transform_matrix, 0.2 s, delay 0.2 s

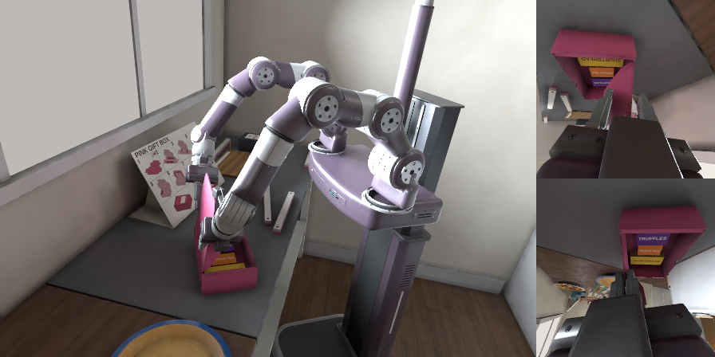R 516 -93 965, 12 57 -81, -98 -7 -19, 7. L 507 110 964, 16 -57 -81, 98 0 20, 45. Base. Camera 605 859 1529, -27 -86 -44, -96 27 7
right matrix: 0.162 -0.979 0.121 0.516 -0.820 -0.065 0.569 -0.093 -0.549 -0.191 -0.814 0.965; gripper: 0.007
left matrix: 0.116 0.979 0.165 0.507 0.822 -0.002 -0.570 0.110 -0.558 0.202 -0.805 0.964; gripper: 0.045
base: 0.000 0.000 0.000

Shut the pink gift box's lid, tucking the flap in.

right matrix: 0.253 -0.934 0.253 0.502 -0.815 -0.065 0.576 -0.092 -0.522 -0.352 -0.777 0.959; gripper: 0.000
left matrix: 0.072 0.987 0.145 0.522 0.899 -0.001 -0.437 0.143 -0.431 0.161 -0.888 1.020; gripper: 0.076
